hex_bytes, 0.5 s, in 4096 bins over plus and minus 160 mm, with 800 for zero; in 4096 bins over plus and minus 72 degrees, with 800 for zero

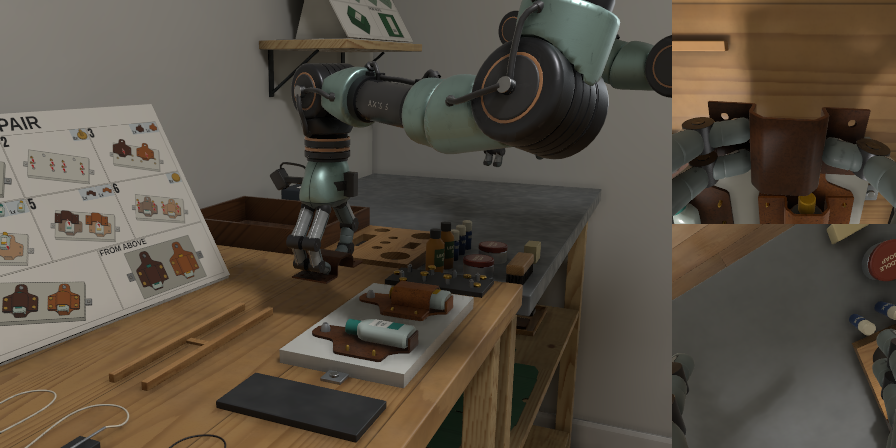R 352 173 1356, 0 100 0, -78 0 -63, 126, tips 0 -75 146, 12 74 147, -12 74 147. L -12 267 905, 0 100 0, 48 0 88, 42, tips 0 32 129, 12 -28 131, -12 -28 131. Base. Camera 326, 0 22 97, 100 0 0

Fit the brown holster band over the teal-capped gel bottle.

8058047FC80080080000080080080080080080080080080039345B8037FE8037C2C8E800800800800800800800800800800800800
